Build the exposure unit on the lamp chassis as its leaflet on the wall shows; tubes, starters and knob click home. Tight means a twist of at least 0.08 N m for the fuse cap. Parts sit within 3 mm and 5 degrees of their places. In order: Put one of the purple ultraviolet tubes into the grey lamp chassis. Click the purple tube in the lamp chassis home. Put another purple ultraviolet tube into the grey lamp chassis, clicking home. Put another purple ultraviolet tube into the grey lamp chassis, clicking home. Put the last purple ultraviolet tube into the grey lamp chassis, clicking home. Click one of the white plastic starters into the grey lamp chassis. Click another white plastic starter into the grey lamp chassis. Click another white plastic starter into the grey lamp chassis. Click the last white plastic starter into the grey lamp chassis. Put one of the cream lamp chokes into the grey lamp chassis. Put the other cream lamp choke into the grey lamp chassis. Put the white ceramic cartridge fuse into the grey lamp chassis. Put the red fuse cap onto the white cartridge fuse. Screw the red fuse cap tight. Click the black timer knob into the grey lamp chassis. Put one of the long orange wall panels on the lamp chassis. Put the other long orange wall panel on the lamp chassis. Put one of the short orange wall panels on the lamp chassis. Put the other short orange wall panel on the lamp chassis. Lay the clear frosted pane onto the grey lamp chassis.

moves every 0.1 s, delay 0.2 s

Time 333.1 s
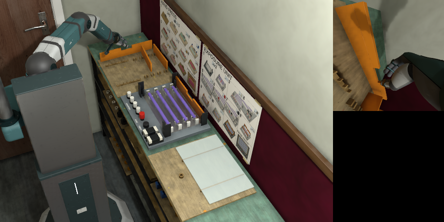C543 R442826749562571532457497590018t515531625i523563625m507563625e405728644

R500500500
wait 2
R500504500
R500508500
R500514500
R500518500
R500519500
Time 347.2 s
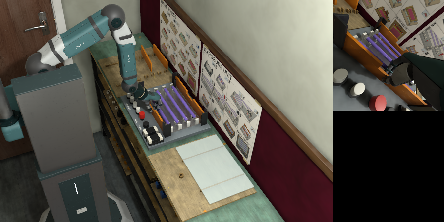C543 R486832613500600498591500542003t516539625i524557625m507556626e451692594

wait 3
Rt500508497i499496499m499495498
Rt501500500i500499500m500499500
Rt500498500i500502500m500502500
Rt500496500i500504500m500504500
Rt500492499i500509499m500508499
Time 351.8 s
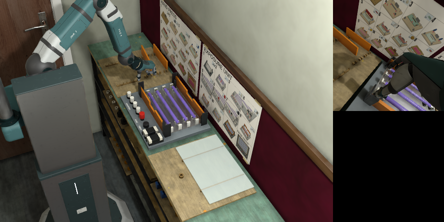C543 R477811658497597522589493546051t515502625i516592626m506544574e433679608

R488501554509500503500t500502499i500498499m501500500
R488501554509501504500t500507499i500492499m500500501
R489500554509501504500t500499500i500501500
R489500554509501505500t500506500i500493500m500500499
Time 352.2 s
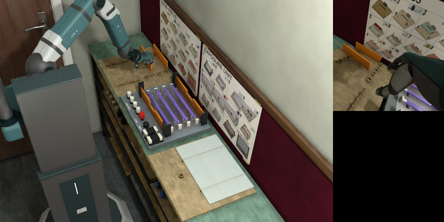C543 R473811681491594534589492545044t515506625i515588625m507544573e429685617

R489500553509501505500t500504500i500495500m500500501
R489500553509501505500t500510500i500491500
R489501553509502505500t500509500i500495500m500500501
R489501553509502506500t500510500i500495500
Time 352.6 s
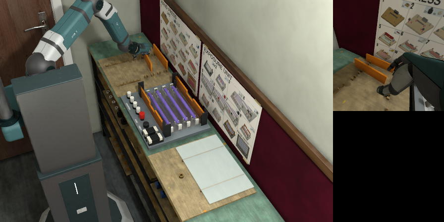C543 R468811704486588546590493542036t515511625i515581625m506544574e425692626

R489501553509502506500t500503500i500495500
R490501552509502506500t500503500i500495500
R491504549508502506500t500503500i500495500
R492508545507502506500t500504500i500494500
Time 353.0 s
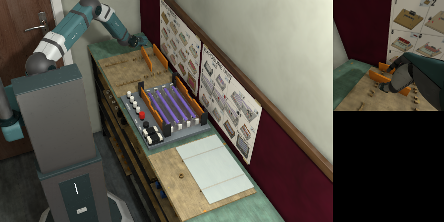C543 R463811727479580556592496539024t515520625i515574626m506544575e421703633

R494516535506502504500t500505500i500494500
R497521523504501503500t500502500i500498500
R499520511t500507499i500494499m500500498
R500514503t500501500i500499500m500500499
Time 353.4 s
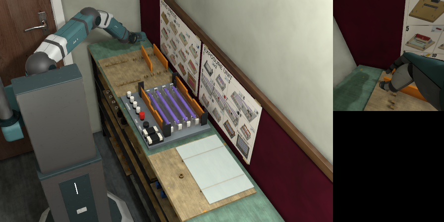C543 R459816745475573563593500537016t515525625i515567626m506543575e418719639

R501507499501500500500t500505499i500494499
Rt500499500i500501500m500500501
hold
hold
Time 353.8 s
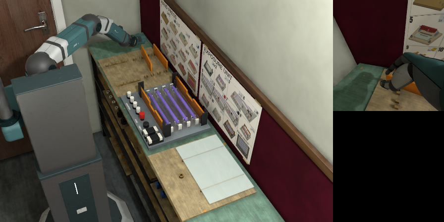C543 R459821746474572565593500537010t515529624i516563625m506543573e418727640

R500500500 B499500500
B491500495
B478500487
B470500482
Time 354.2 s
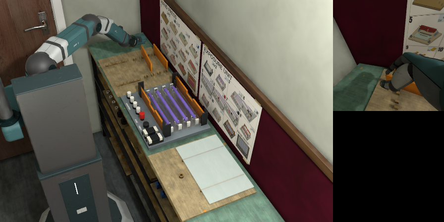C543 R460821746475572565593500536012t515527624i516566625m506544574e418727639

B473500483
hold
hold
hold
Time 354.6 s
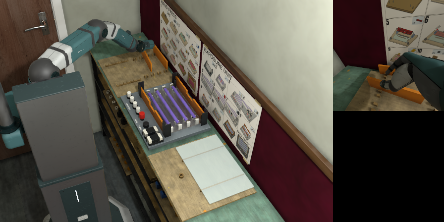C543 R473820732477572566595500532012t515527624i516566625m506544574e426728629

hold
hold
hold
R500501501500500500500
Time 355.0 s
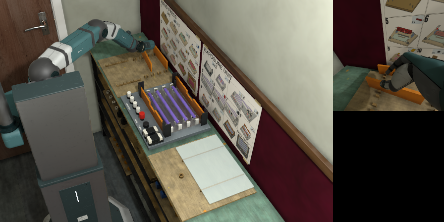C543 R473821733477572566595500532012t515527624i516566625m506544574e426728628

hold
hold
hold
hold
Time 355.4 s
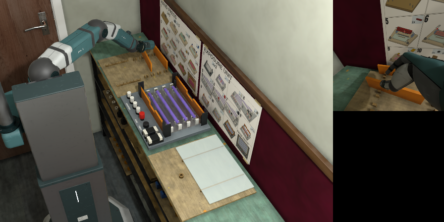C543 R473821733477572566595500532012t515527624i516566625m506544574e426728628

hold
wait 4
R500503500
R500507499
R500513499
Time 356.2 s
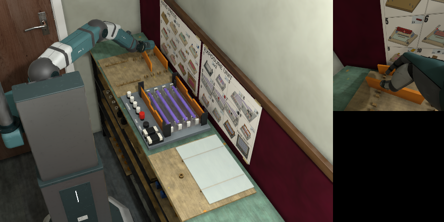C543 R472821733477572566595500532012t515527624i516566625m506544574e426728628

R501516499
R501517499
R500515499
R500511500
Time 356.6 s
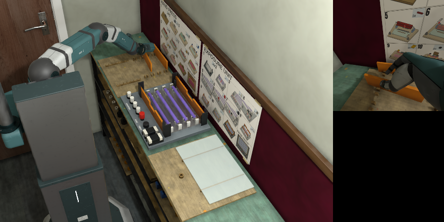C543 R473826733477572566595500532012t515527624i516566625m506544574e426732628

R500507500
hold
hold
Rt500505500i500496500
